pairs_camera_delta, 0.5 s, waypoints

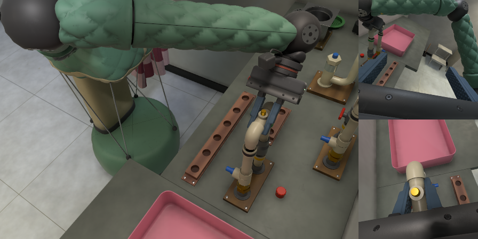R 175 15 675, -33 92 21, -83 -39 41, 23. L 127 -434 815, -42 85 -32, -91 -38 17, 110. Base. Camera 817, -8 -63 -77

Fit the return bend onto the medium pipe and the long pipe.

R: position x=+1 y=+9 z=+11 rotation rx=+0.1 ry=-0.9 rz=-0.4 grip=-11 | L: position x=+0 y=+0 z=+0 rotation rx=+0.1 ry=+0.0 rz=+0.0 | base forward=+0 left=+0 turn_left=+0.0
